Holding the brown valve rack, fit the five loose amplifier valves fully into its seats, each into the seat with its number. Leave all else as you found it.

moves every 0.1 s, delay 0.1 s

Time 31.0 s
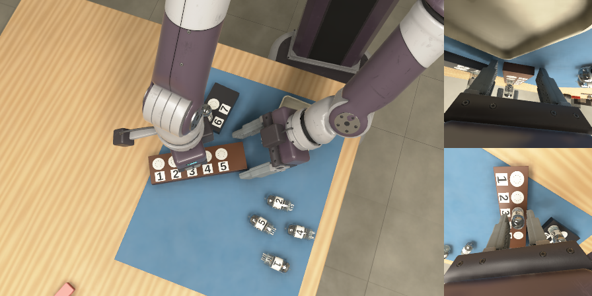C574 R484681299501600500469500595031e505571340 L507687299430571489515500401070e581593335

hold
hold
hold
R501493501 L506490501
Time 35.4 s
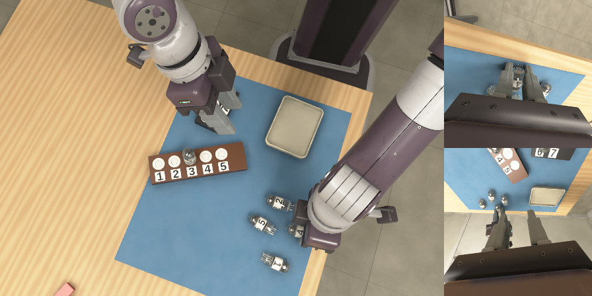C574 R502648304541588476530512595034e505546357 L537686262495598483476482405021e577591318

R507498500515535489500 L498473513502503509500
R508498500517539487500 L496476521503505516500
R508498499518540487500 L494481527503506522500
R507499499518539487500 L495483527502506524500
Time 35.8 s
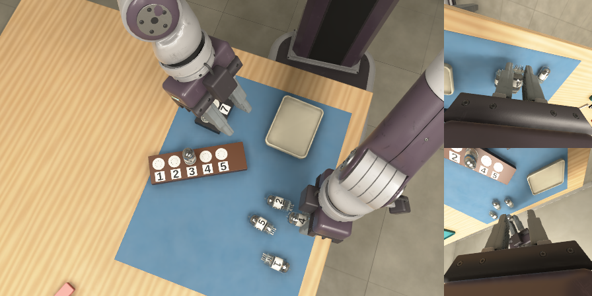C574 R505648304543586474573483566034e506545357 L534676269477596486474480405021e581573318

R507499499517537487500 L496485525502505523500
R507499500517537486500 L495485525502506524500
R507498500518539485500 L494483526501506525500
R507498500518539485500 L494482527500506526500
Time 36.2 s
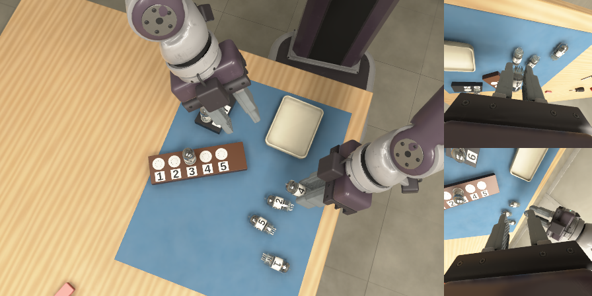C574 R507648303545585472589456509034e505544356 L532670280445583492474474407021e590568321

R507498499519539485500 L495482527500505526500
R507499499519539484500 L496485521499504521500
R507499499520539484500 L497489514499503515500
R507499500520538484500 L499494508500502509500
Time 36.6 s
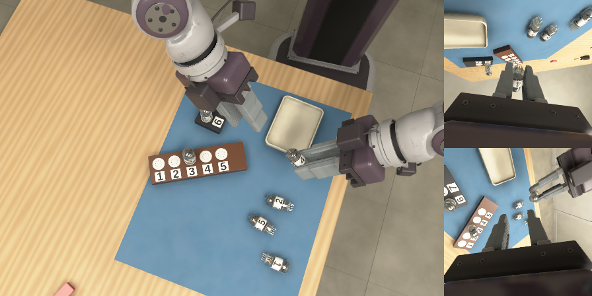C574 R510648303547583469563444447034e506544355 L530664290421561496478465409021e596571326

R507498499520538483500 L500497504e505507505
R507499500520538483500 Le502505504
R507499499520538483500
R507499500520538482500
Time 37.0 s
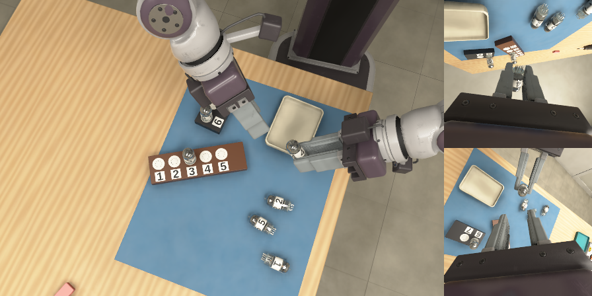C574 R513647302548581467507458409034e505542353 L530663292418557497479464409021e598573327

R507498500520537482500
R507498500521536482500
R508498499521536482500
R508499499521536481500
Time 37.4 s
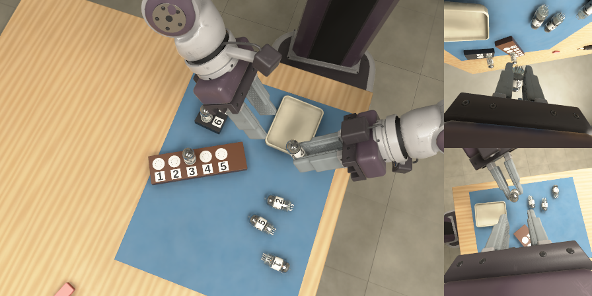C574 R515647301550578464448494415034e505542353 L530663292418557497479464409021e598573327

R507498500521536481500
R506498500522536481500
R507499500522536480500
R507499499522535480500
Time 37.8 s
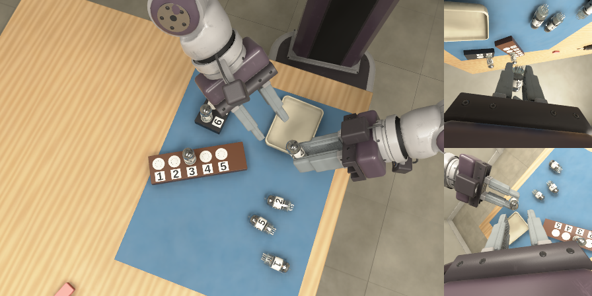C574 R518647301552576461416536459034e505542352 L530663292418557497479464409021e598573327

R507499499521533481500
R509503497517526485500
R511508495511517490500
R510509494505509495500
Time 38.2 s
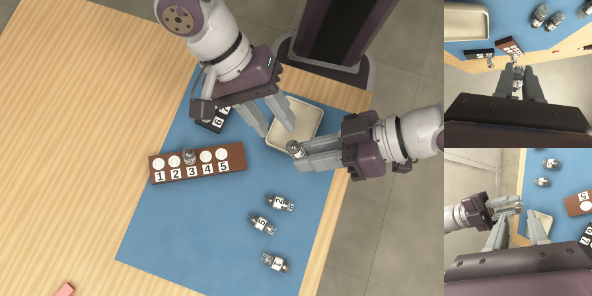C574 R521648299553574459422562510034e506543349 L530663292418557497479464409021e598573327

R508508496
R505504499500500500500
hold
R501499501
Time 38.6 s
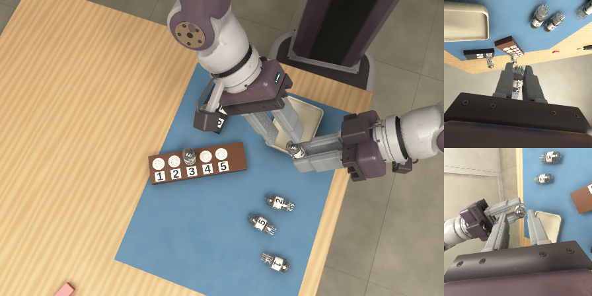C574 R524651298554574459424564515034e507545347 L530663292418557497479464409021e598573327

hold
hold
R502502500
R504505500
R507510499500501500500
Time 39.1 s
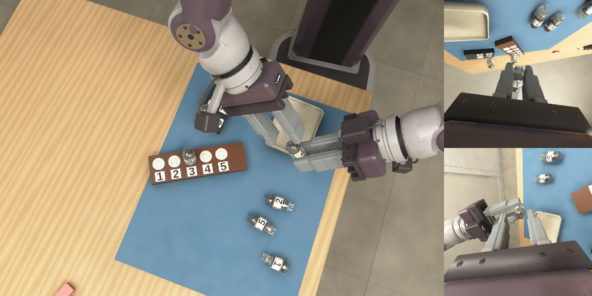C574 R524653298554574459424563515034e507546347 L530663292418557497479464409021e598573327

R509514497
R510514495
R510512495
R507508496
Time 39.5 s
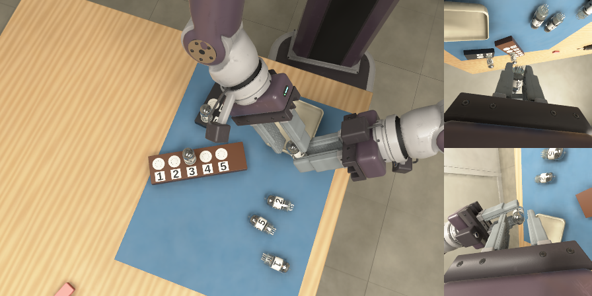C574 R528659295553574459424564516034e508551343 L530663292418557497479464409021e598573327

R504504499
R502500500
hold
hold
R501499501500500500465
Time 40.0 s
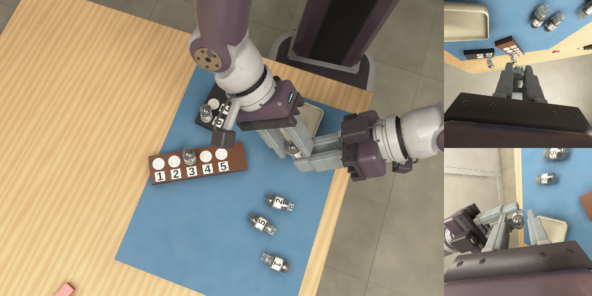C574 R529660295553574458424563516034e509552342 L530663292418557497479464409021e598573328

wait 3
R501499501
hold
hold
L501499501500500500529
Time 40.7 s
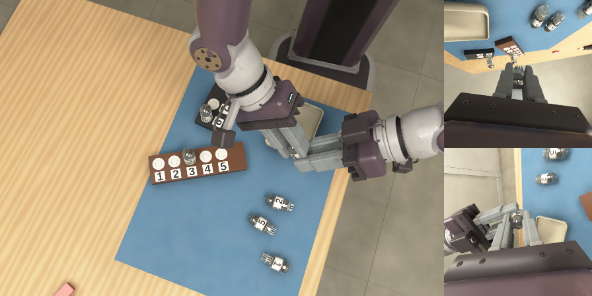C574 R529660295553574458424563516021e509552342 L530663292418557497479464409021e598573327

hold
hold
hold
L503498501
